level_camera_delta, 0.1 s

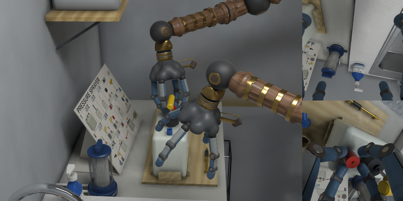R 54 873 1648, 12 94 -31, -41 -23 -88, 36, tips 0 -28 179, 28 0 179, 0 28 179, -28 0 179. L 77 816 1273, -34 93 15, 66 35 -67, 195, tips 0 110 179, 110 0 179, 0 -110 179, -110 0 179. Base. Camera 1084, -1 45 89, 100 3 0

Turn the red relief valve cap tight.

R500500500500500500500t500500500i500500500m500500500r500499500 L500500500i500500500r500500500 B500500500
